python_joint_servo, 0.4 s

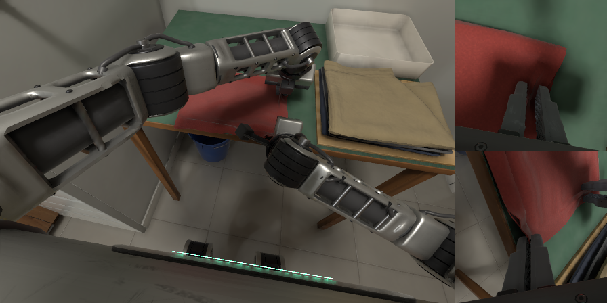R joints 28 24 -66 122 -10 -96 -20, 421 -75 803, 74 -7 -67, 67 -6 74, 3. L joints 72 -11 -83 44 -130 69 -124, 595 -79 797, 42 -3 -91, -6 -100 0, 11. Torso joints 354. Base. Head 9 58. Camera 107 10 1212, 52 8 -85, 15 -99 0
right.servo_j([0.490, 0.421, -1.144, 2.136, -0.178, -1.681, -0.342])
right.gripper.move(0.003)
left.servo_j([1.256, -0.184, -1.445, 0.769, -2.276, 1.208, -2.167])
left.gripper.move(0.011)
torso.move(0.354)
base.move(0.000, 0.000, 0.000)
head.move(0.150, 1.018)

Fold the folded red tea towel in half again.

right.servo_j([0.491, 0.420, -1.143, 2.135, -0.177, -1.681, -0.342])
left.servo_j([1.253, -0.168, -1.449, 0.786, -2.278, 1.213, -2.161])
left.gripper.move(0.006)
